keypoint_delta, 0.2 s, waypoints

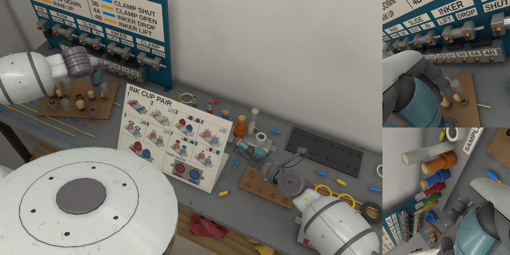R 147 869 610, -82 -26 51, 5 86 50, 11, tips 24 36 133, 26 80 136, 9 55 93. L -364 887 882, 1 100 1, 25 0 -97, 35, tips 22 -30 153, 34 -85 154, 9 -86 154. Base. Camera 1059, 0 80 61, 100 -1 0

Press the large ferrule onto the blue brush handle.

R500500500500504503499496498t500501500i500500500m500500500 L461533485502500495494500502t500501499i500500500m500500500 B500500500
